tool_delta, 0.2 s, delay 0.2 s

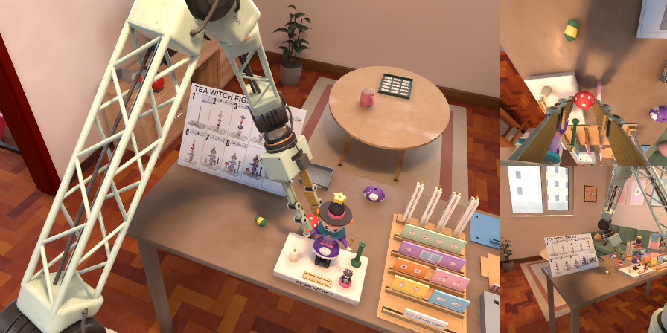R 203 860 759, 41 86 -29, 61 -2 79, 52. Camera 956, 2 66 75, 100 -3 0

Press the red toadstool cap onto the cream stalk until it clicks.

R479410492505500503495
